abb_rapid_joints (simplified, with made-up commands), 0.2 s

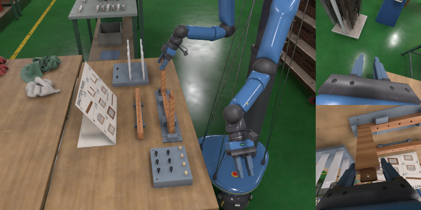R joints 0 -18 122 -11 -77 21, 426 -257 224, 47 -19 -86, 36 93 0, 72. L joints 27 13 74 -38 -60 -120, 508 563 172, 18 68 -71, 97 -25 0, 30. Torso joints 845. Base. Camera 1089 1025 982, -36 -73 -59, -89 46 -2
T_ROB_R: MoveAbsJ [0.1,-17.7,122.5,-10.9,-76.6,21.0], v10, fine, tool0;
T_ROB_R: g_MoveTo 71.5;
T_ROB_L: MoveAbsJ [26.8,13.2,73.8,-37.6,-59.7,-120.0], v10, fine, tool0;
T_ROB_L: g_MoveTo 29.9;
Set_torso [845.0];
Set_base [0.0,0.0,0.0];

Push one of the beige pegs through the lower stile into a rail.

T_ROB_R: MoveAbsJ [0.1,-17.3,125.5,-10.8,-79.9,20.4], v100, fine, tool0;
